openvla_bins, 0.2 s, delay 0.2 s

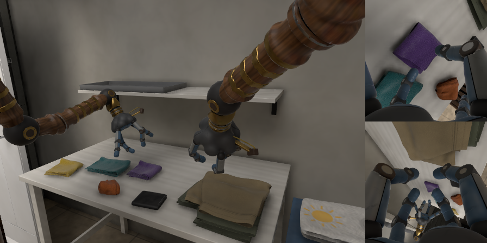R 99 116 795, 0 61 80, -99 11 -8, 46, tips 0 -33 179, 33 0 179, 0 33 179, -33 0 179. L -221 123 1192, 51 86 0, 75 -45 -48, 56, tips 0 37 179, 146 0 157, 0 -38 179, -143 0 160. Base. Camera 545, -3 -97 -25

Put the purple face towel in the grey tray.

128 128 128 128 128 128 60 128 128 128 128 128 128 128 128 128 128 128 128 135 133 125 132 123 139 63 128 127 128 128 128 128 128 129 128 128 128 128 128 128 128
